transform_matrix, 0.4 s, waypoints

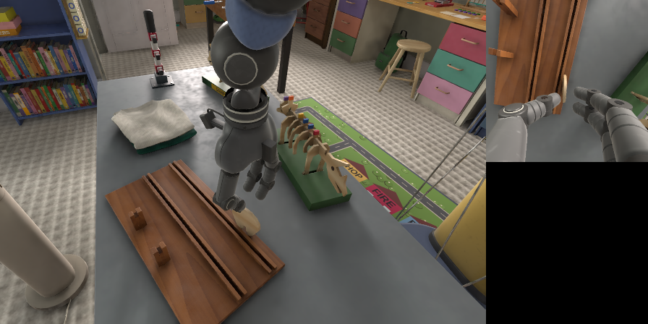R 831 13 128, -6 -6 -100, -79 -61 8, 22, tips 0 -23 176, 15 21 178, -15 21 178. Camera 913 324 500, -17 -72 -67, -98 21 2
matrix: 0.614 -0.788 -0.055 0.831 -0.789 -0.611 -0.064 0.013 0.016 0.083 -0.996 0.128; gripper: 0.022; thumb: 0.000 -0.023 0.176; index: 0.015 0.021 0.178; middle: -0.015 0.021 0.178

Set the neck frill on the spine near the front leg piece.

matrix: 0.614 -0.788 -0.049 0.833 -0.789 -0.611 -0.061 0.017 0.018 0.075 -0.997 0.114
